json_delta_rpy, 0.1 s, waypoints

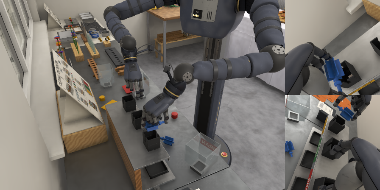R 515 -106 266, 0 0 -100, 65 76 0, 71, tips 15 4 124, 24 90 125, 6 90 125, -10 40 66, -22 39 60. L 651 87 268, 1 0 -100, -84 54 -1, 53, tips 13 -1 125, 15 -93 127, 6 -45 62, -10 -43 56, -22 -42 51. Base. Camera 1151 461 819, -63 -54 -56, -62 78 -5

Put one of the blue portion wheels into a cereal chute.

{"right": {"position": {"x": -0.1, "y": 0.1, "z": -0.1}, "rotation": {"roll": 0.0, "pitch": 0.2, "yaw": 0.3}, "thumb": {"thumb_x": 0.1, "thumb_y": -0.3, "thumb_z": -0.1}, "index": {"index_x": -0.1, "index_y": 0.2, "index_z": -0.1}, "middle": {"middle_x": 0.0, "middle_y": 0.2, "middle_z": 0.0}, "ring": {"ring_x": 0.0, "ring_y": 0.0, "ring_z": -0.1}, "little": {"little_x": 0.2, "little_y": -0.1, "little_z": 0.0}}, "left": {"position": {"x": 3.4, "y": -0.4, "z": -14.2}, "rotation": {"roll": -0.6, "pitch": -0.3, "yaw": 2.8}, "grip": 0.40, "thumb": {"thumb_x": 2.0, "thumb_y": -13.0, "thumb_z": 1.0}, "index": {"index_x": -0.3, "index_y": 11.3, "index_z": 0.7}, "middle": {"middle_x": 0.0, "middle_y": 0.7, "middle_z": 0.8}, "ring": {"ring_x": -0.3, "ring_y": 0.5, "ring_z": -0.2}, "little": {"little_x": 0.4, "little_y": 0.0, "little_z": -0.1}}}
